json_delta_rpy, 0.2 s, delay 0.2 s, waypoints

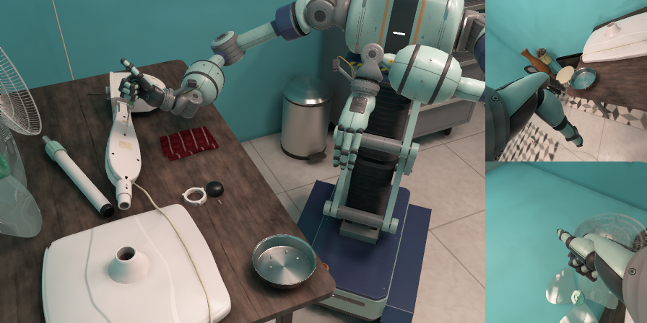R 552 -644 269, 93 -22 30, -31 -90 30, 0, tips 68 94 80, 22 39 60, 5 38 58, -12 35 52. L 516 -41 223, 0 0 -100, -100 0 0, 96, tips 15 12 123, 21 -106 124, 4 -106 125, -13 -107 122. Camera 1496 97 982, -71 -29 -64, -38 93 0

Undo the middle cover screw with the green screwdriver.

{"right": {"position": {"x": -0.1, "y": 33.2, "z": -15.8}, "rotation": {"roll": -1.9, "pitch": 7.8, "yaw": 26.3}, "thumb": {"thumb_x": -5.0, "thumb_y": 3.0, "thumb_z": 0.2}, "index": {"index_x": 0.3, "index_y": 4.6, "index_z": -3.1}, "middle": {"middle_x": 0.1, "middle_y": 5.6, "middle_z": -5.2}, "ring": {"ring_x": -0.6, "ring_y": 4.4, "ring_z": -4.8}}, "left": {"position": {"x": 0.8, "y": -0.6, "z": -0.4}}}
